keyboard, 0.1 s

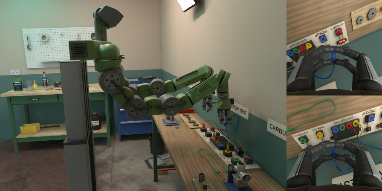R 428 405 1200, 14 98 13, 16 -15 98, 0, tips 18 -3 130, 18 5 131, -18 9 131, -18 -10 131. L 406 394 1455, 12 98 19, 28 -21 94, 0, tips 18 4 131, 18 -5 131, -18 -10 130, -18 8 131. Base. Camera 585, -1 20 98, 100 3 0

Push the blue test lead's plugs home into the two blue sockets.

R> d1 f12 w6 k2 q3 l1 L> d4 f13 s2 k3 q4 l1
